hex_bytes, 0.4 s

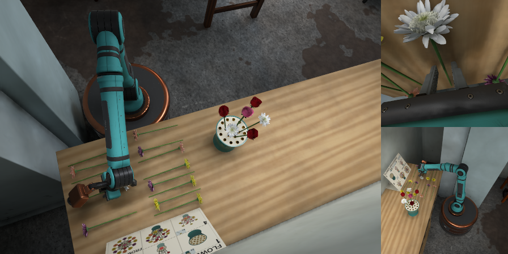R -252 1143 133, -41 90 -15, 35 0 -94, 28. Base. Camera 1968, 10 92 37, 99 -11 0

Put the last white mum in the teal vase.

7F87FA829800800800BE2800800800
